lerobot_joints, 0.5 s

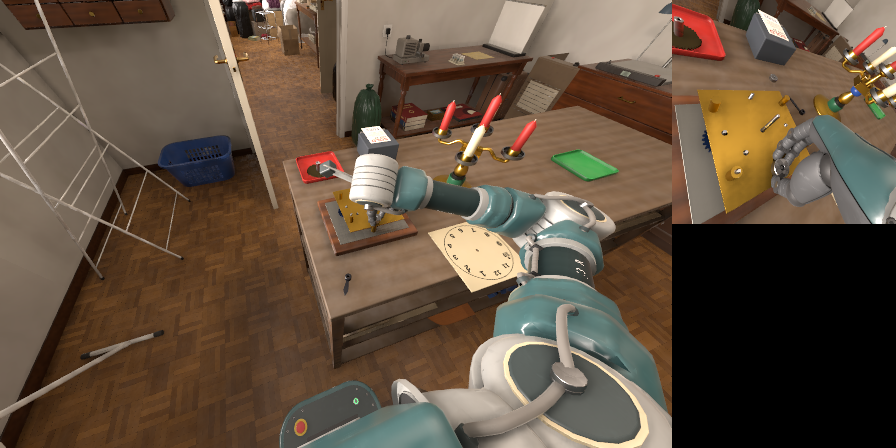R joints 61 62 -60 131 -135 115 -75, 449 -256 929, 1 0 -100, 62 -78 1, 17, tips 12 29 124, 24 60 125, 6 61 125, -10 43 56, -22 42 51. Torso joints 640. Base. Head -20 50. Camera 125 -31 1357, 60 -22 -77, -34 -94 0
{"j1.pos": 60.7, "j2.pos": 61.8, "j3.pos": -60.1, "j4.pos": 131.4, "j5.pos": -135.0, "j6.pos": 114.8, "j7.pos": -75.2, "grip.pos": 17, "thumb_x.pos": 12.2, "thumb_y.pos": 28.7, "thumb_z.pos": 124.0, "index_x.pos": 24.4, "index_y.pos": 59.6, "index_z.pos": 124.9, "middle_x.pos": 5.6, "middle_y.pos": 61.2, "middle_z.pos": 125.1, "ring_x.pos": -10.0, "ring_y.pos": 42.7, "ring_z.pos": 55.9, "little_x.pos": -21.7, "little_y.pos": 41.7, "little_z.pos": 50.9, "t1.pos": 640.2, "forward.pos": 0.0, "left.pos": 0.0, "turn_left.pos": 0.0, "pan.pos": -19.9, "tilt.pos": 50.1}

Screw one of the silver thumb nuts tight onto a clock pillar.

{"j1.pos": 91.0, "j2.pos": 56.2, "j3.pos": -93.8, "j4.pos": 122.5, "j5.pos": -113.9, "j6.pos": 116.9, "j7.pos": -39.4, "grip.pos": 2, "thumb_x.pos": 16.3, "thumb_y.pos": 40.5, "thumb_z.pos": 121.1, "index_x.pos": 23.8, "index_y.pos": 57.3, "index_z.pos": 124.2, "middle_x.pos": 5.5, "middle_y.pos": 53.9, "middle_z.pos": 122.1, "ring_x.pos": -10.5, "ring_y.pos": 42.2, "ring_z.pos": 56.4, "little_x.pos": -21.0, "little_y.pos": 41.5, "little_z.pos": 51.1, "t1.pos": 639.2, "forward.pos": 0.0, "left.pos": 0.0, "turn_left.pos": 0.0, "pan.pos": -19.9, "tilt.pos": 50.0}
